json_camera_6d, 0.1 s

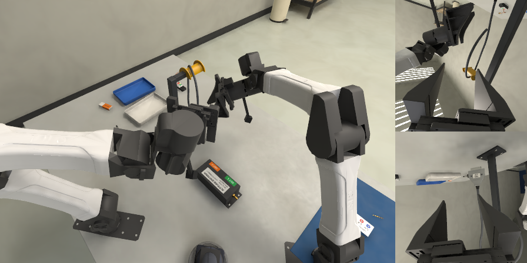R 46 -81 753, -90 24 37, -4 78 -62, 66. L 4 -34 541, 28 -65 70, -96 -22 18, 64. Camera 641, 0 -64 -77
{"right": {"position": [0.046, -0.081, 0.753], "rotation": [0.437, 0.572, 0.695, -0.041, 0.784, -0.620], "gripper": 0.066}, "left": {"position": [0.004, -0.034, 0.541], "rotation": [-0.036, 0.726, 0.687, -0.958, -0.221, 0.183], "gripper": 0.064}}

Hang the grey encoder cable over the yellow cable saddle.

{"right": {"position": [0.058, -0.087, 0.749], "rotation": [0.438, 0.574, 0.692, -0.042, 0.782, -0.622], "gripper": 0.066}, "left": {"position": [0.000, -0.026, 0.534], "rotation": [-0.039, 0.724, 0.688, -0.958, -0.223, 0.179], "gripper": 0.063}}
